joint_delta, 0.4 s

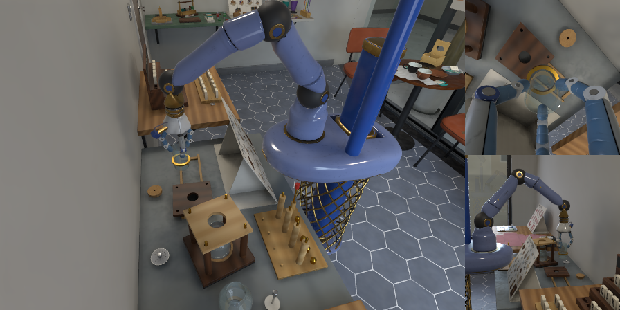R joints -26 36 -31 97 21 52 65, 546 27 223, 2 -1 -100, 21 -98 1, 47, tips 0 -31 146, 27 16 146, -28 16 146. Torso joints 587. Base. Camera 522 784 815, -17 -75 -64, -98 20 2

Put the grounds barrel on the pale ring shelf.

R364458490497472544644485t500514495i481489492m519489492
